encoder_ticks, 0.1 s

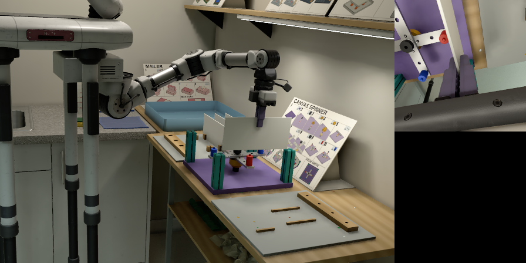R joints -8 113 83 86 66 98 -74, 657 -330 250, -3 1 -100, -11 -99 0, 2. Torso joints 688. Base. Camera -265 -1623 644, 45 85 -27, 89 -45 6
1954,3331,2998,3022,2796,3168,1203,2,688,0,0,2048

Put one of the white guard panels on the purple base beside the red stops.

1952,3325,3003,3032,2801,3159,1200,0,688,0,0,2048
